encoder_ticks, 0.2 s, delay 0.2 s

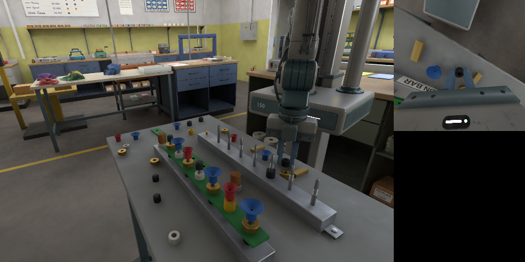R joints -27 35 0 131 0 14 3, 393 172 15, 1 0 -100, -41 91 0, 19. Torso joints 529. Base. Camera 887 412 326, -58 -72 -40, -77 64 -4
1736,2442,2046,3535,2053,2209,2078,19,529,0,0,2048

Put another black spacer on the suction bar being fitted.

1724,2399,2044,3495,2054,2293,2087,15,530,0,0,2048
